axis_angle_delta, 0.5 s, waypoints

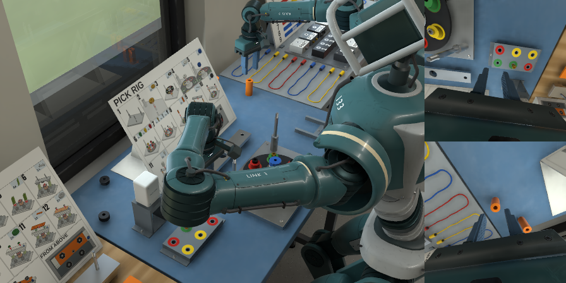R 583 -359 909, 0 0 -100, 26 97 0, 40. L 377 222 932, 0 -1 -100, 8 100 -1, 30. Base. Camera -139 934 1780, 44 -64 -63, -83 -56 -1

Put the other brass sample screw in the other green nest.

right position: 0.0 0.0 0.0
left position: 1.3 6.4 -6.3; rotation: 0.11 -0.08 0.99 4.8
base: 0.0 0.0 0.0
